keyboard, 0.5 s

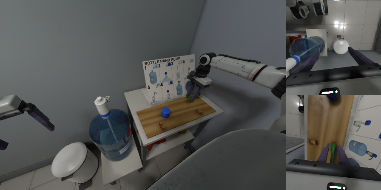R 330 445 490, -2 100 -1, -37 0 93, 34. L -432 353 169, 0 100 0, -87 0 -50, 128. Base. Head -30 41. Camera 508, 0 66 75, 100 0 0

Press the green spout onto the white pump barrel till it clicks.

R> r10 x34
